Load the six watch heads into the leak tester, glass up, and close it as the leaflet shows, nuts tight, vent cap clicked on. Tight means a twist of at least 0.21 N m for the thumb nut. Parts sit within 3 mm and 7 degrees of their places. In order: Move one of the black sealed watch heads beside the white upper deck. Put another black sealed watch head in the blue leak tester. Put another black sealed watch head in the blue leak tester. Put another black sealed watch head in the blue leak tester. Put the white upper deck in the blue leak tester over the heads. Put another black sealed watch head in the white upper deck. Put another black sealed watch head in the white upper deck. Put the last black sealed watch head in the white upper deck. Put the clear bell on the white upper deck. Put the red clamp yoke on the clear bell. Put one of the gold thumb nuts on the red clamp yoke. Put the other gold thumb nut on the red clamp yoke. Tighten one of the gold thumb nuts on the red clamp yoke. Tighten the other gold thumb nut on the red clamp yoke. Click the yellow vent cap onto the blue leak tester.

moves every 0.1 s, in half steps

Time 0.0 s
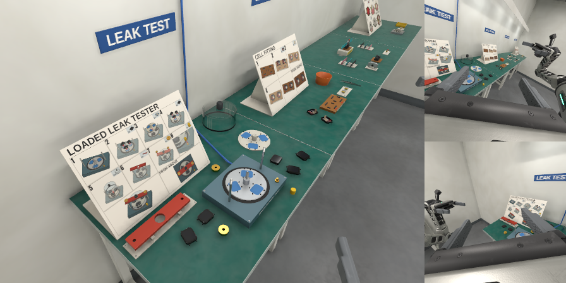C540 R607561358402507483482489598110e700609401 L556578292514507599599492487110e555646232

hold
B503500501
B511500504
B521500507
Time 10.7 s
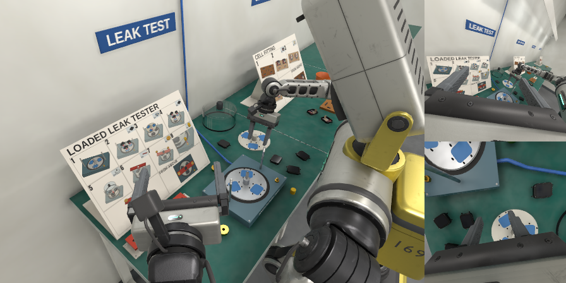C540 R542662444486597479417500556055e622611456 L485578325493507600599491507110e497646265

B468500500
B457500500
B455500501
B463500501
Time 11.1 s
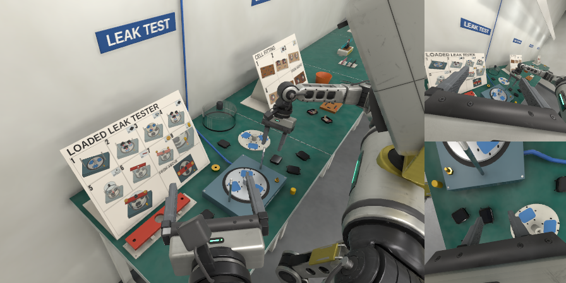C540 R557661436486597479417500556055e637611448 L500578316493507600599492508110e512646257

B478500500
hold
hold
hold
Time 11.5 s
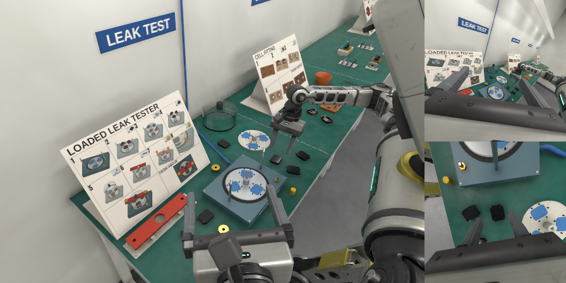C540 R562661433486597479417500556055e642611445 L505578313493507600599492508110e517646254

hold
hold
hold
R498516500
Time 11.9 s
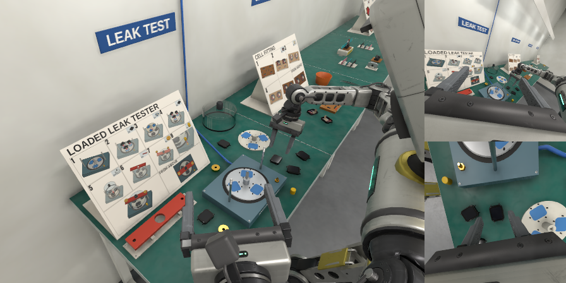C540 R561662433486597479417500556055e641611445 L504578313493507600599492508110e516646254

R496532499500502500500
R496534497
R500528500
R500516500
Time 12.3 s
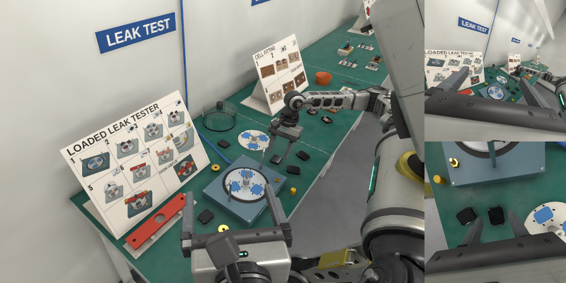C540 R561668433486597479417500556055e641613445 L504578313493507600599492508110e516646254

R500506500
hold
hold
hold
R500514500
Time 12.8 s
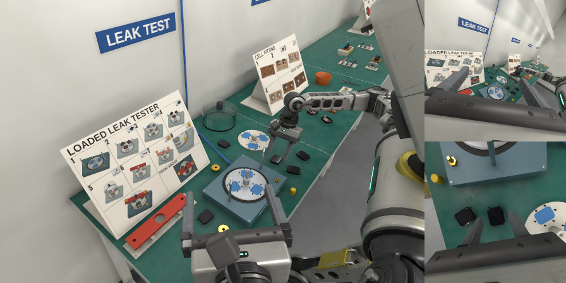C540 R561669433486597479417500556055e641614444 L504578313493507600599492508110e516646254

R500526500498498500500
R500526500
R500520500
R500512500
